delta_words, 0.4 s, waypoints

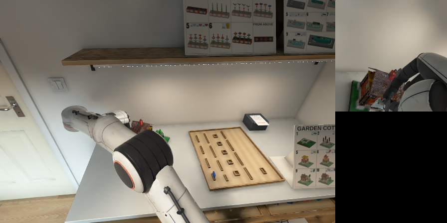R -240 554 652, 17 96 23, 64 -28 72, 0, tips 24 71 171, 31 88 176, 8 51 102, -13 47 96, -28 49 86. Base. Camera 704, 0 54 84, 100 0 0

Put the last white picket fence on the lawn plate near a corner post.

R left 3 down 58 near 2 tipnear 3 cw 2 tipright 5t503511495i499489496m500499500r500500500l501500500 B500500500
